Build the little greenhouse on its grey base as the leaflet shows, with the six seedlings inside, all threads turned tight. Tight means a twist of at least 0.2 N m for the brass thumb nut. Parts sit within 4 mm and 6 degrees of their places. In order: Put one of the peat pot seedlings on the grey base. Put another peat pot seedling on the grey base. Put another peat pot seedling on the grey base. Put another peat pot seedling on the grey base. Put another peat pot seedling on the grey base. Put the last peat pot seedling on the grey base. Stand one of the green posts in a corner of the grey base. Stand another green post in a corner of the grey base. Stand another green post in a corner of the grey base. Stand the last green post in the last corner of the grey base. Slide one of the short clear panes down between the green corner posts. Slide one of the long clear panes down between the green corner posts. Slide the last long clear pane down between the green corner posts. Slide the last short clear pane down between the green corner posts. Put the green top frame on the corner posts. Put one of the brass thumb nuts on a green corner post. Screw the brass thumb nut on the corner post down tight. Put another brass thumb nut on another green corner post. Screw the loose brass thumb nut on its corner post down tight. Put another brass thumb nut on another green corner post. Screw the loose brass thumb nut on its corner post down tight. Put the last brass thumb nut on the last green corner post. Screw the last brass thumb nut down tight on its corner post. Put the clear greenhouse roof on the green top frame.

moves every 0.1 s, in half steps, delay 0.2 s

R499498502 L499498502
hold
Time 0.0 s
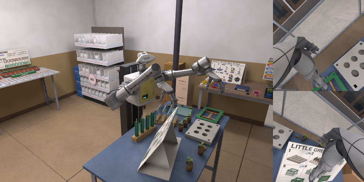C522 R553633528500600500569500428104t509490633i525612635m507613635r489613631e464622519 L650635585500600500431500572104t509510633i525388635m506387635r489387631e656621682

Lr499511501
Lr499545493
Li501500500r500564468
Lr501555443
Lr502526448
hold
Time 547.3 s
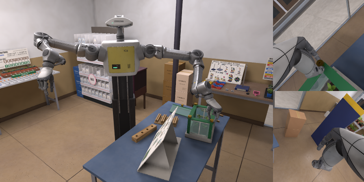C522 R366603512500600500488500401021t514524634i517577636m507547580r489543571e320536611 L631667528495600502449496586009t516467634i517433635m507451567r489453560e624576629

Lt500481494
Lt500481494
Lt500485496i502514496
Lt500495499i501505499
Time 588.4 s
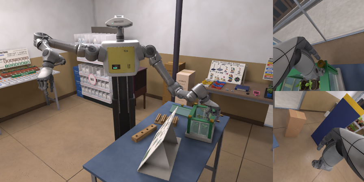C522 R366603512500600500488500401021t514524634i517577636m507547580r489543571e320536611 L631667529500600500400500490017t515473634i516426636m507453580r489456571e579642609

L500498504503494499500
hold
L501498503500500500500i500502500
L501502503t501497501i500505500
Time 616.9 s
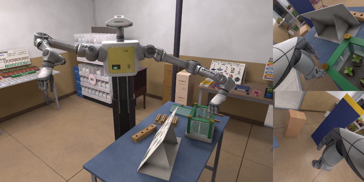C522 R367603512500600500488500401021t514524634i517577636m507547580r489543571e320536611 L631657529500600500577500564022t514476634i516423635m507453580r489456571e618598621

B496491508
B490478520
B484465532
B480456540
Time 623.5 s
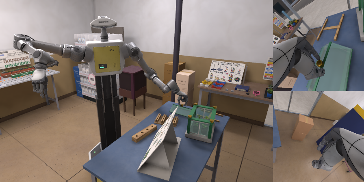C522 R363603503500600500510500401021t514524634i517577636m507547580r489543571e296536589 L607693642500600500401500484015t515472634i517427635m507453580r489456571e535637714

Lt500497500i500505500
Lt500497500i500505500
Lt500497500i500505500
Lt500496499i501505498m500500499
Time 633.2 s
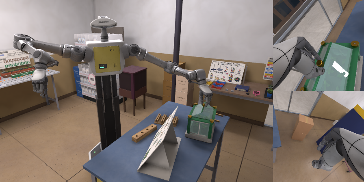C522 R363603503500600500510500401021t514524634i517577636m507547580r489543571e296536589 L627654562501600497467503594022t514476634i517423635m507452571r489455564e579609666

Lt499510500i500490500m500500506r500501505
Lt499506500m500500505r500501504
hold
Li500499500
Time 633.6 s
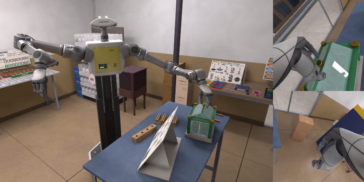C522 R363603503500600500510500401021t514524634i517577636m507547580r489543571e296536589 L627654562501600497467503594038t513486634i516412635m507453578r489456570e579610666

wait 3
L497494501
L497470501
L498442504
L489418512
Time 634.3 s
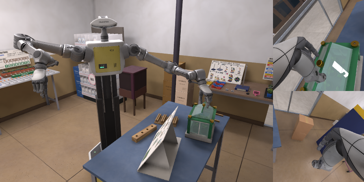C522 R363603503500600500510500401021t514524634i517577636m507547580r489543571e296536589 L627652562501600497467503594039t512487634i516411635m507453580r489456571e579609666

L474408520
L450414539501500503500
L428428555503500504500
L417450563504502502500
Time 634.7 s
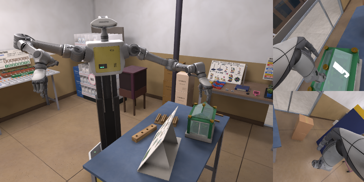C522 R363603502500600500510500401021t514524634i517577636m507547580r489543571e296536589 L621634567501600497467503594039t512487634i516411635m507453580r489456571e582601673

L418470561505502503500
L437494546
L460512529
L481514515
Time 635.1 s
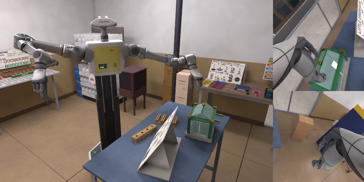C522 R363603503500600500510500401021t514524634i517577636m507547580r489543571e296536589 L605627579501600499467501594039t512487634i516411635m507453580r489456571e581597687

hold
hold
hold
hold
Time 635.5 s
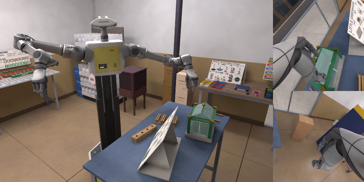C522 R363603502500600500510500401021t514524634i517577636m507547580r489543571e296536589 L603629580500600500467500594039t512487634i516411635m507453580r489456571e580598689

hold
hold
hold
hold
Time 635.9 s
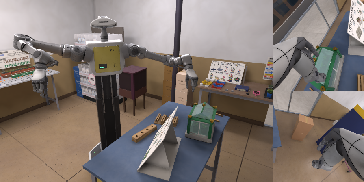C522 R363603503500600500510500401021t514524634i517577636m507547580r489543571e296536589 L603629580500600500467500595039t512487634i516411635m507453580r489456571e580598689

hold
hold
hold
hold
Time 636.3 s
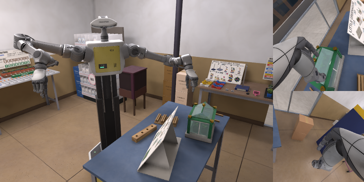C522 R363603503500600500510500401021t514524634i517577636m507547580r489543571e296536589 L603629580500600500467500595039t512487634i516411635m507453580r489456571e580598689

hold
hold
hold
hold
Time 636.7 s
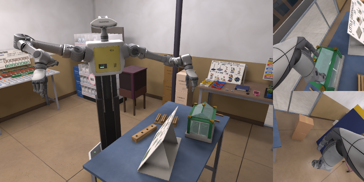C522 R363603503500600500510500401021t514524634i517577636m507547580r489543571e296536589 L603629580500600500467500595039t512487634i516411635m507453580r489456571e580598689

done
